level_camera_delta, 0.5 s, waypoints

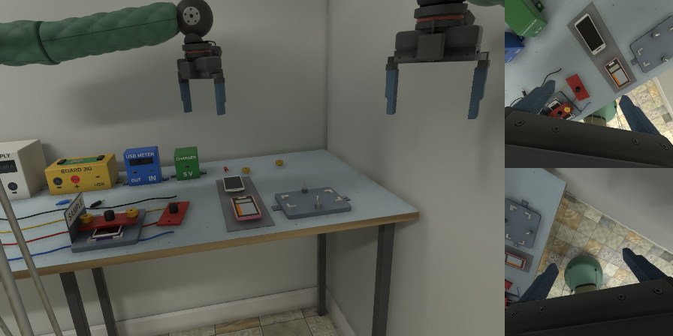R 283 100 551, 0 100 0, 77 0 -63, 110. L -129 119 844, 0 100 0, 78 0 -63, 110. Base. Camera 1131, -2 32 95, 100 6 0

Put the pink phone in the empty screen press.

R501500498500500500500 L501499498500500500500 B502515470
